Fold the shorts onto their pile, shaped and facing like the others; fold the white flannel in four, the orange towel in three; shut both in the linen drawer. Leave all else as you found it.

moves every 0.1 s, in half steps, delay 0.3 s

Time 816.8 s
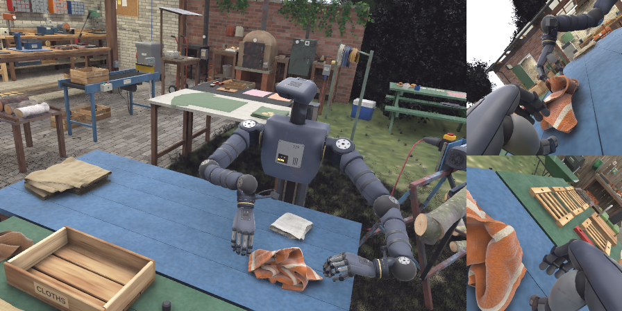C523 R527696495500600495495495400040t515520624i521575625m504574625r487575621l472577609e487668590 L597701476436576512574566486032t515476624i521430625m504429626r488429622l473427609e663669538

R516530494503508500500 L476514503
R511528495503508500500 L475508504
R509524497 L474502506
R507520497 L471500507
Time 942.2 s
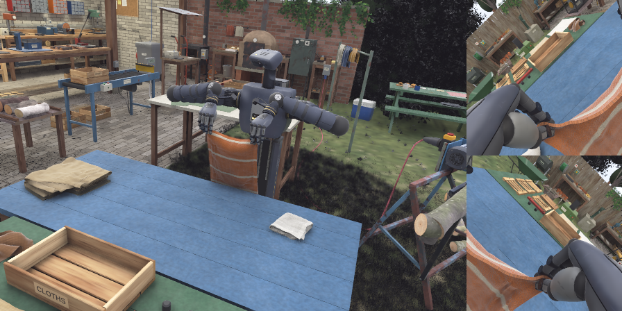C523 R482639637497598483484483403000t515543625i522553626m504550627r488547621l472549609e428616722 L533640614490599487560517578000t515460625i521449626m506449626r488453622l472451609e632616628

R483526461500500500500 L483524461
R481526460 L483526461
R484524460502500501500 L481526460
R483524461e508502481 L484526460500500500500
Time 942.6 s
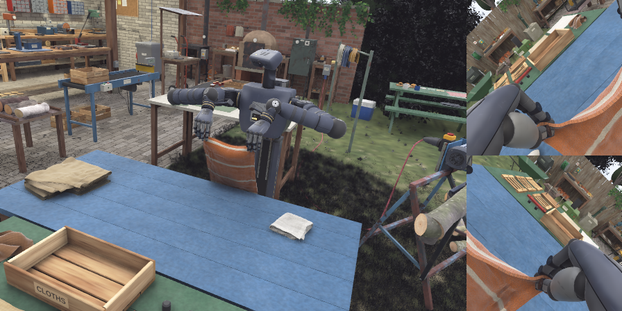C523 R479644629497599484484484403000t515543625i522553626m504550627r488547621l472549609e430619718 L530644606490599488560516578000t515460625i521449626m506449626r488453622l472451609e629620627

R483526461 L483526461
R483526461501500498500 L483526461501500498500
R483526461 L483526461
R483528461 L482526463
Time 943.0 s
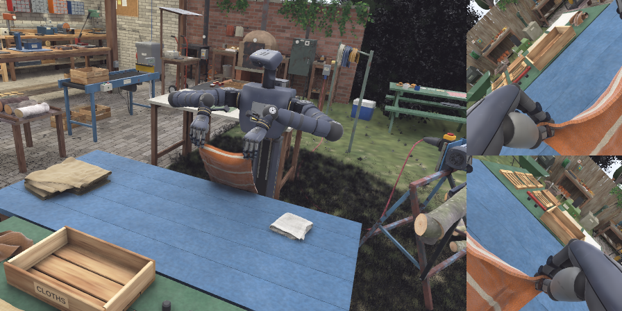C523 R474650619497599485484485402000t515543625i522553626m504549627r488547621l472549609e432622715 L526651597491599488561515578000t515460625i521449626m506449626r488453622l472451609e626623626

R484528464 L485526463
R484528464 L485528463
R484528464 L485530463
R485528463 L484530464
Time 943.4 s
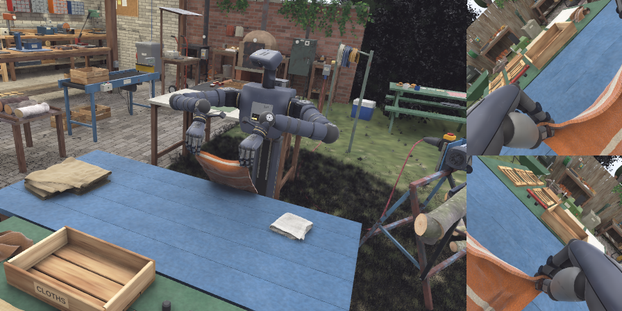C523 R471656611498599486484486402000t515543625i522553626m504549627r488547621l472549609e434624711 L522657588491599489561514578000t515460625i521449626m506449626r488453622l472451609e621626626

R484530464 L484530464e475504497
R484530464 L484530464
R485530465 L485530465
R485532465 L485534465
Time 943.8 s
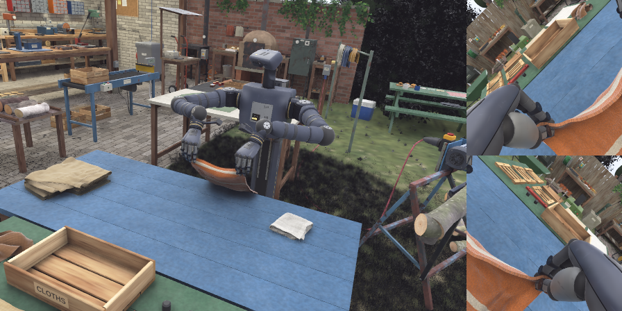C523 R467663603498599486484486402000t515543625i522553626m504549627r488547621l472549609e437627707 L519663580491599489561514578000t515460625i521449626m506449626r488453622l472451609e616629625

R485534465 L485532465500498500500
R485532465 L485532465
R484532467 L485532465500500500500
R484532467 L484532467
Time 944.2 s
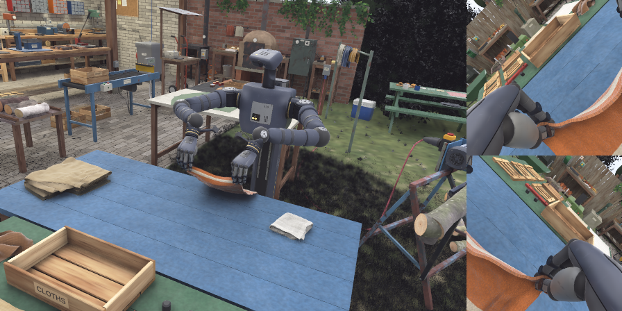C523 R464670595498599486484486402000t515543625i522553626m504549627r488547621l472549609e440630702 L515670572491599489561514578000t515460625i521449626m506449626r488453622l472451609e611631625

R485534465e525506474 L484532467
R487534466 L487534466
R487530469 L487532469
R488528475 L488528475
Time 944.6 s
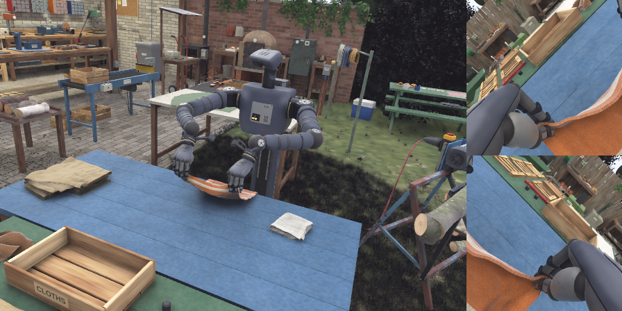C523 R461676588498599486484486402000t515543625i522553626m504549627r488547621l472549609e445634697 L512676566492599490561513578000t515460625i521449626m506449626r488453622l472451609e604634625

R489522480 L492520480
R493516485 L494516484
R496506492 L496508492
R500502497
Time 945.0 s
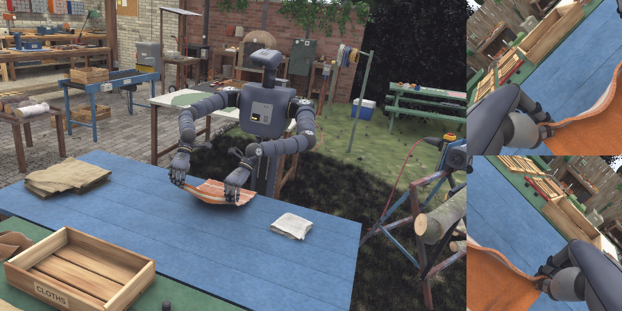C523 R458684581498599486484486402000t515543625i522553626m504549627r488547621l472549609e451635692 L509684559492599490561513578000t515460625i521449626m506449626r488453622l472451609e597636626

hold
hold
hold
hold
